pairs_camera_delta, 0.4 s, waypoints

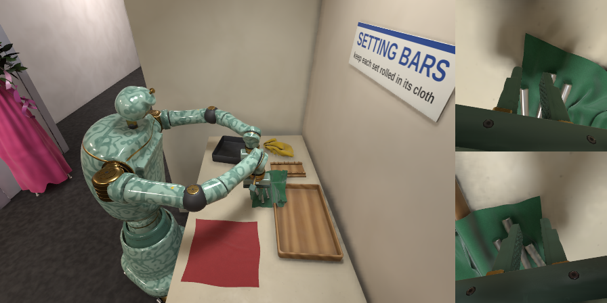R 126 201 1004, 5 82 58, -100 1 8, 24. L 125 97 1157, 5 82 56, 100 -2 -5, 23. Base. Camera 786, -5 -82 -57

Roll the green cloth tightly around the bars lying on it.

R: position x=+1 y=+17 z=+10 | L: position x=+4 y=+7 z=+22 rotation rx=+0.0 ry=-0.1 rz=+0.1 | base forward=+0 left=+0 turn_left=+0.0
